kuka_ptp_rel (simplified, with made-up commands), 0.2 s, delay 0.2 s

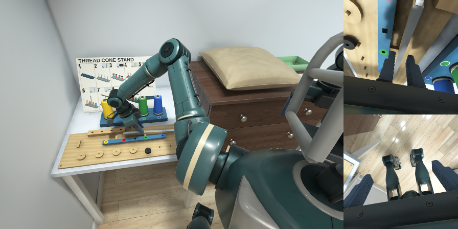R joints 123 19 -87 100 -57 97 -97, 352 -21 1063, 0 0 -100, 0 -100 0, 110. L joints 126 33 110 102 66 71 9, 217 560 814, 26 -31 -91, 77 64 0, 21. Torso joints 283. Base. Camera -216 168 1417, 66 35 -66, 50 -87 4

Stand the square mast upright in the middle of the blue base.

L: PTP_REL {A1 -0.51, A2 0.60, A3 0.81, A4 -0.25, A5 0.33, A6 -0.62, A7 -0.25}
